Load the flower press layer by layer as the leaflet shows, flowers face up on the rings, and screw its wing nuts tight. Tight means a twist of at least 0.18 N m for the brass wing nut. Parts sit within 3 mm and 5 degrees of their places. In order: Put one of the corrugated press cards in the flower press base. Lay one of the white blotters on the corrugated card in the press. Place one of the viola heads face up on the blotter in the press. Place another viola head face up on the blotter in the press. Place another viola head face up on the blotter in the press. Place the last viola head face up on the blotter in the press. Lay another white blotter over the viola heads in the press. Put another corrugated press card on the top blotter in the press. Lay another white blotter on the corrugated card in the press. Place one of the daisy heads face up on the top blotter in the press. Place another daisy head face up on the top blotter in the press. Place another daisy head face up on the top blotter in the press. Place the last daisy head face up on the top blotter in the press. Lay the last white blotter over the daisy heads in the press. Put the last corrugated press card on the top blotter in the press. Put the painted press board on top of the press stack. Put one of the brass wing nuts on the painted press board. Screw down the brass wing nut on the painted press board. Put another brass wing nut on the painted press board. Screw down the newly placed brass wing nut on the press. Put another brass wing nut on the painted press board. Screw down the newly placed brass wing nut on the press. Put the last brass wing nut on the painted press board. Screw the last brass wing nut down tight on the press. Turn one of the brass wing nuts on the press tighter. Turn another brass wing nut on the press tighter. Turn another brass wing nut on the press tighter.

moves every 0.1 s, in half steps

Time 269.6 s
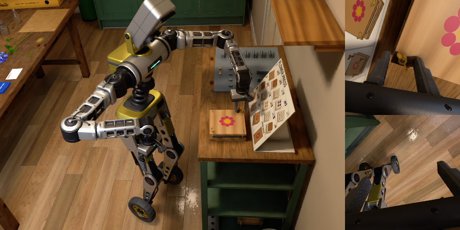C542 R454788492500600500445500416110e383725485 L567800580500600500401500485040e553733649

L500500500500388500500
L500500500500388500500
L500500500500386500500
L500500500500386500500e500500500
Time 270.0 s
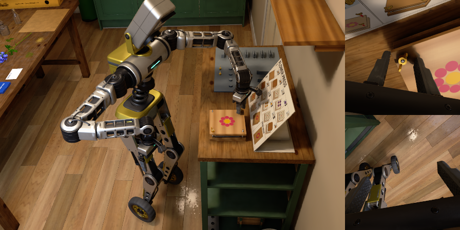C542 R454788492500600500445500416110e383725485 L567800580500600500446501416040e553734649

L500500500499388502500
L501500498500388500500
L500502500500386500500
L498500499500386500500e500498500
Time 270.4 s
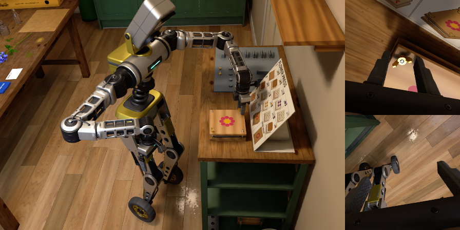C542 R454788492500600500445500416110e383725485 L567800579500600500516500401040e553735649

L500500500500388500500
L500500500500388500500
L500500500500386500500
L500500500500386500500
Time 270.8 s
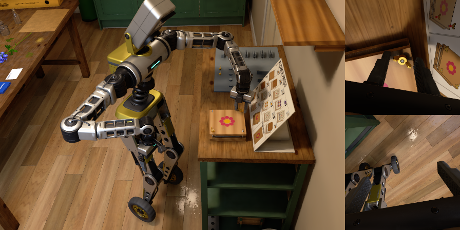C542 R454788492500600500445500416110e383725485 L567800579500600500590500456040e553735649

L500500500500396500500e500500500
L500500500501434498500
hold
hold
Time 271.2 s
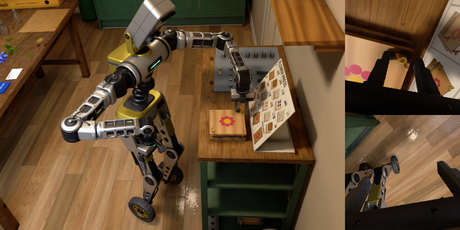C542 R454788492500600500445500416110e383725485 L567800579500600501600500495040e553735649

hold
L500500500500500500460
hold
hold
hold
